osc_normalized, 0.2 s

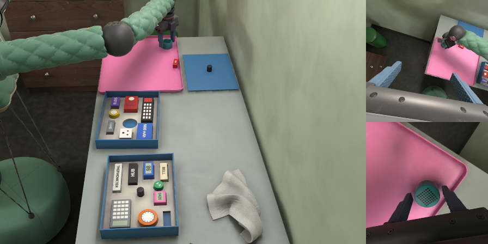R 834 234 30, 0 0 -100, 79 62 0, 66. L 583 386 478, 43 0 -90, 0 -100 0, 110. Base. Camera 659 -1447 966, 12 75 -65, 99 -14 2

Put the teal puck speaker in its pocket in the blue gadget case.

[0.002, -0.001, 0.001, -0.003, 0.002, 0.000, 0.53, 0.000, 0.000, 0.000, 0.000, 0.000, 0.000, -1.00, 0.000, 0.000, 0.000]
